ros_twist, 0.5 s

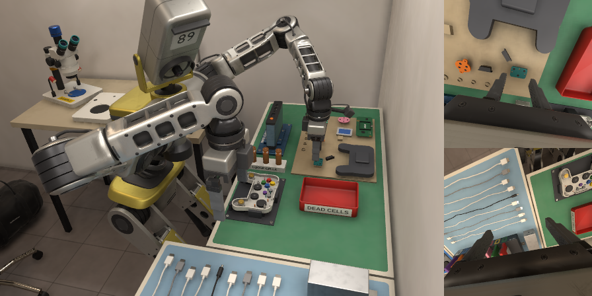R 354 -317 247, 0 0 -100, 0 100 0, 110. L 430 155 53, 0 0 -100, 8 -100 0, 48. Base. Camera 607 -848 738, -37 75 -54, 92 39 -9

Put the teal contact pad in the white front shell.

right_twist: {linear: {x: 0.000, y: 0.000, z: 0.000}, angular: {x: 0.00, y: 0.00, z: 0.00}}
right_gripper: {position: 0.110}
left_twist: {linear: {x: 0.000, y: 0.000, z: -0.013}, angular: {x: 0.00, y: 0.00, z: 0.01}}
left_gripper: {position: 0.048}
cmd_vel: {linear: {x: 0.000, y: 0.000}, angular: {z: 0.000}}
